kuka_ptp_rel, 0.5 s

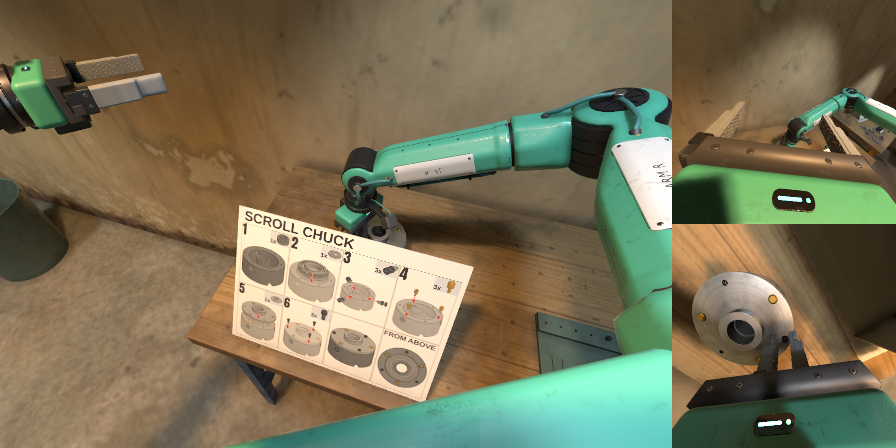R joints 88 33 -113 97 -94 66 -150, 579 -155 85, -1 0 -100, -57 82 0, 17. L joints 51 54 -30 119 -77 39 -9, 576 150 508, 43 -90 -7, -89 -44 14, 110. Torso joints 724. Base. Camera 131 -14 691, 63 -12 -76, -19 -98 0

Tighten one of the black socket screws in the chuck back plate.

R: PTP_REL {A1 -0.74, A2 0.17, A3 0.85, A4 0.02, A5 -0.87, A6 0.35, A7 19.80}
R: GRIP(0.2)
L: PTP_REL {A1 0.03, A2 -0.04, A3 -0.03, A4 -0.06, A5 -0.01, A6 0.02, A7 -0.01}
